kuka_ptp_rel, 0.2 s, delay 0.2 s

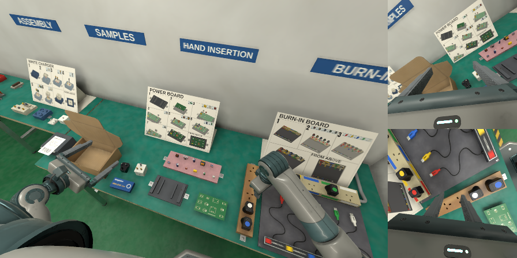R joints 21 23 -43 110 22 -111 -2, 494 -185 92, 10 -15 -98, -73 65 -18, 52. L joints -22 5 51 128 66 -65 113, 404 489 239, 91 -7 -42, -24 -90 -37, 128. Torso joints 945. Base. Camera 128 22 840, 64 18 -75, 27 -96 0

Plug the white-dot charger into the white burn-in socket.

R: PTP_REL {A1 2.49, A2 0.69, A3 -1.49, A4 -3.50, A5 10.36, A6 0.35, A7 18.88}
L: PTP_REL {A1 -0.06, A2 0.01, A3 0.07, A4 -0.06, A5 0.16, A6 0.04, A7 -0.10}
